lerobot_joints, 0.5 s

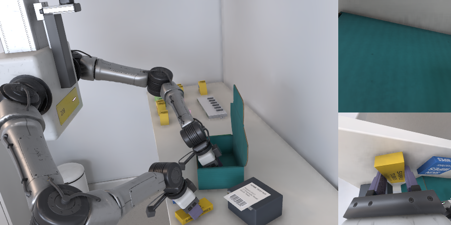R joints 53 56 -81 111 -131 54 -148, 490 -238 24, 38 23 -90, -52 86 0, 44. L joints 75 5 -106 74 51 -63 83, 597 -50 28, 46 -2 -89, 3 100 0, 62. Torso joints 347. Base. Camera 494 -984 657, -5 92 -38, 100 1 -10
{"right_j1.pos": 52.9, "right_j2.pos": 55.7, "right_j3.pos": -81.3, "right_j4.pos": 111.3, "right_j5.pos": -131.4, "right_j6.pos": 54.1, "right_j7.pos": -148.2, "right_grip.pos": 47, "left_j1.pos": 75.2, "left_j2.pos": 4.6, "left_j3.pos": -106.3, "left_j4.pos": 73.8, "left_j5.pos": 50.9, "left_j6.pos": -63.3, "left_j7.pos": 83.1, "left_grip.pos": 66, "t1.pos": 347.4, "forward.pos": 0.0, "left.pos": 0.0, "turn_left.pos": 0.0}

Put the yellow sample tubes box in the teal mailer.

{"right_j1.pos": 55.0, "right_j2.pos": 56.3, "right_j3.pos": -80.4, "right_j4.pos": 113.3, "right_j5.pos": -129.2, "right_j6.pos": 56.9, "right_j7.pos": -147.7, "right_grip.pos": 43, "left_j1.pos": 77.1, "left_j2.pos": 5.5, "left_j3.pos": -104.9, "left_j4.pos": 76.3, "left_j5.pos": 52.2, "left_j6.pos": -65.5, "left_j7.pos": 82.7, "left_grip.pos": 66, "t1.pos": 347.4, "forward.pos": 0.0, "left.pos": 0.1, "turn_left.pos": 0.0}
